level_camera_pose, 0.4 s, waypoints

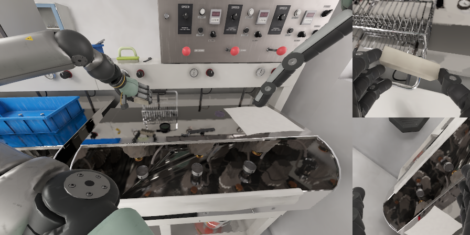R 187 65 126, 0 100 0, -75 0 67, 126, tips 0 -75 145, 23 74 147, 0 74 147, -23 74 147. L -169 237 542, 24 72 65, -97 19 14, 69, tips 0 43 145, 23 -46 147, 0 -44 147, -23 -34 146. Camera 349, 0 54 84, 100 0 0
R547516282500600500425500567126t500500500i500500500m500500500r500500500 L458559386524572565403519514069t500500500i500500500m500500500r500500500

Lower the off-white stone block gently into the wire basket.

R547516281500600500425500567126 L482565387508570571401516495055t500487498i500512499m500510499r500499500
